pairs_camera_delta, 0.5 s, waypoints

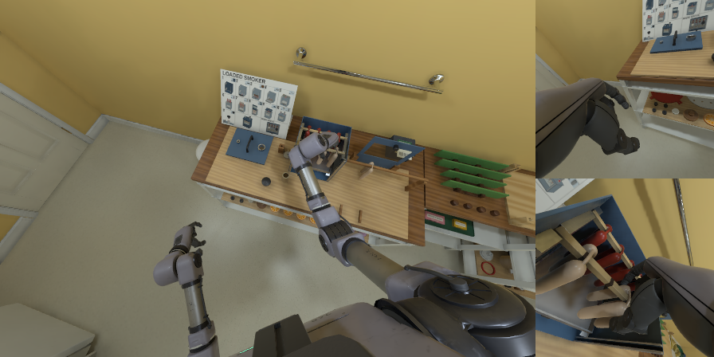R 266 -130 813, 41 41 81, 39 -89 25, 39, tips 15 9 124, 24 83 126, 5 44 71, -11 41 63, -27 38 57. L -291 241 774, 25 25 94, 45 83 -34, 36, tips 15 -11 124, 24 -81 126, 5 -43 74, -11 -40 66, -27 -38 59. Base. Camera 935, 0 -36 -93

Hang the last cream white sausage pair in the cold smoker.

R: position x=+0 y=-10 z=-72 grip=+5 thumb thumb_x=+0 thumb_y=-4 thumb_z=+0 index index_x=+0 index_y=+5 index_z=+0 middle middle_x=+0 middle_y=+0 middle_z=+2 ring ring_x=+0 ring_y=-1 ring_z=+3 little little_x=+0 little_y=+0 little_z=+2 | L: position x=+0 y=+0 z=+0 grip=-1 thumb thumb_x=+0 thumb_y=+1 thumb_z=+0 index index_x=+0 index_y=+0 index_z=+0 middle middle_x=+0 middle_y=+0 middle_z=-1 ring ring_x=+0 ring_y=+0 ring_z=-1 little little_x=+0 little_y=+0 little_z=+0 | base forward=+0 left=+0 turn_left=+0.0
